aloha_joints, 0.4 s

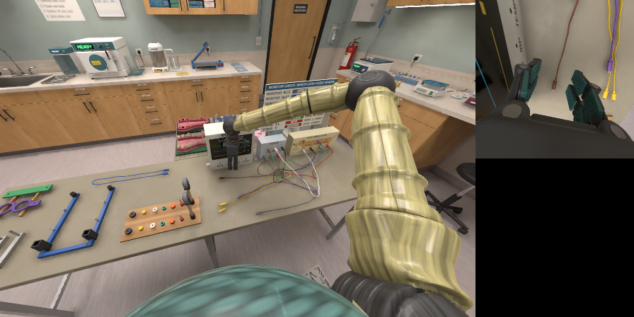R joints 112 37 52 103 -77 -63 -18, 748 -174 911, 1 1 -100, -96 28 0, 58. Torso joints 659. Base. Head -16 42. Camera 131 -24 1515, 71 -21 -67, -28 -96 0
[1.962, 0.654, 0.902, 1.796, -1.337, -1.096, -0.308, 0.51, 0.659, 0.000, 0.000, 0.000, -0.280, 0.732]

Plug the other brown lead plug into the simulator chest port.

[1.890, 0.585, 0.914, 1.767, -1.371, -1.049, -0.464, 0.51, 0.660, 0.000, 0.000, 0.000, -0.278, 0.731]
